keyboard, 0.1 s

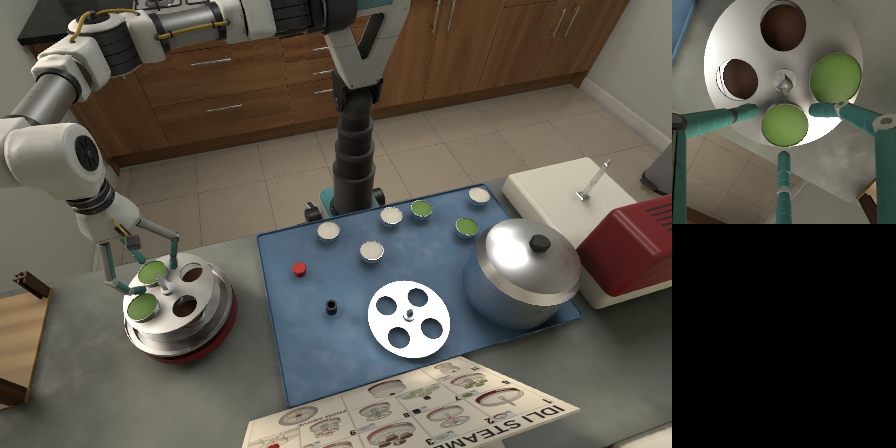R -364 601 358, 0 100 0, -95 0 -32, 63, tips 0 -38 199, 33 19 200, -33 19 199. Base. Camera 734, -1 79 62, 100 1 0

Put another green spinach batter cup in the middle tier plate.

> d1 r15
